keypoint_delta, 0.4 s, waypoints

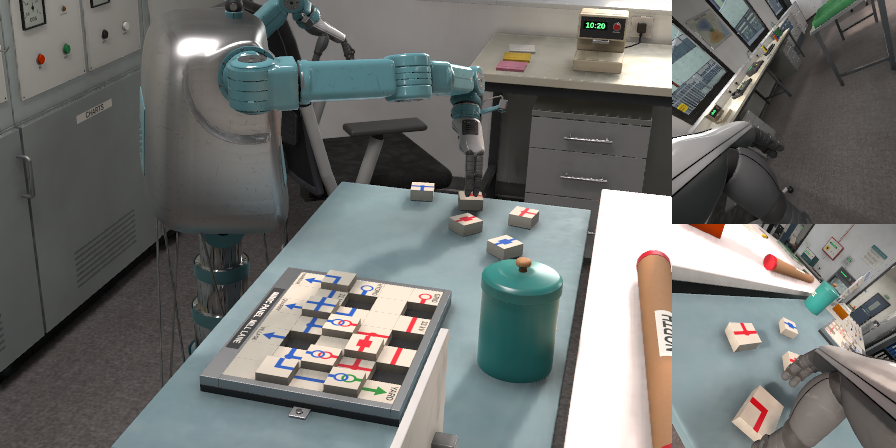R 300 729 1965, 0 100 0, -5 0 -100, 81, tips 15 -1 124, 21 95 125, 4 95 125. L -7 608 2482, 0 100 0, -88 0 -47, 96, tips 15 12 123, 21 -106 124, 4 -106 125. Base. Camera 789, 0 39 92, 100 -1 0

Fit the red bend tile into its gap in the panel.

R500528501498501461503500534t500520500i500479500m500481500 L500501500 B500500500
